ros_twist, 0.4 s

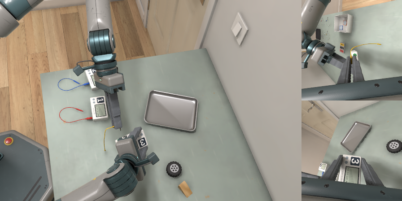R 643 268 148, -13 76 -64, 61 -45 -65, 59. L 562 249 218, 48 -50 -72, -66 34 -67, 7. Camera 795 -156 1154, -16 49 -86, 89 45 9

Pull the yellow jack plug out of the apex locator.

right_twist: {linear: {x: -0.050, y: -0.010, z: -0.067}, angular: {x: -0.09, y: -0.62, z: 0.37}}
right_gripper: {position: 0.050}
left_twist: {linear: {x: -0.018, y: 0.013, z: 0.024}, angular: {x: -0.21, y: 0.31, z: 0.39}}
left_gripper: {position: 0.000}
